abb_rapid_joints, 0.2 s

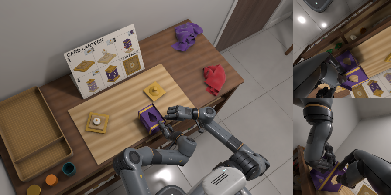R joints -21 37 0 106 -44 44 77, 472 -231 934, 56 59 -58, 39 43 81, 5, tips 16 31 123, 25 61 124, 6 44 75, -13 40 67. L joints 99 7 -109 108 35 -81 -40, 465 -175 940, 100 -9 -3, 4 12 99, 0, tips 16 -38 123, 24 -49 124, 6 -52 124, -14 -43 57. Torso joints 649. Camera 188 289 2239, 30 -35 -89, -65 -76 8
T_ROB_R: MoveAbsJ [-21.2,37.4,-0.2,106.2,-44.4,44.2,77.4], vmax, fine, tool0;
T_ROB_R: g_MoveTo 4.7;
T_ROB_R: Set_thumb [16.5,31.1,123.3];
T_ROB_R: Set_index [24.8,60.7,124.4];
T_ROB_R: Set_middle [5.6,43.9,75.1];
T_ROB_R: Set_ring [-13.1,40.2,67.1];
T_ROB_L: MoveAbsJ [99.1,7.1,-108.8,108.0,34.6,-80.7,-40.0], vmax, fine, tool0;
T_ROB_L: g_MoveTo 0.0;
T_ROB_L: Set_thumb [16.2,-38.0,123.4];
T_ROB_L: Set_index [23.6,-49.0,124.4];
T_ROB_L: Set_middle [5.6,-52.1,123.9];
T_ROB_L: Set_ring [-13.6,-43.2,56.6];
Set_torso [648.6];

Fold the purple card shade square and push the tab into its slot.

T_ROB_R: MoveAbsJ [-20.8,37.2,-0.8,106.5,-44.8,43.5,77.6], vmax, fine, tool0;
T_ROB_R: g_MoveTo 5.9;
T_ROB_R: Set_thumb [16.3,31.3,123.0];
T_ROB_R: Set_index [24.7,63.0,124.8];
T_ROB_R: Set_middle [5.6,44.0,75.1];
T_ROB_R: Set_ring [-13.1,40.2,67.4];
T_ROB_L: MoveAbsJ [98.8,7.5,-108.6,108.0,34.9,-79.8,-40.1], vmax, fine, tool0;
T_ROB_L: Set_thumb [21.7,-63.5,112.3];
T_ROB_L: Set_index [22.8,-34.6,117.9];
T_ROB_L: Set_middle [5.6,-44.0,119.6];
T_ROB_L: Set_ring [-13.5,-43.3,56.6];
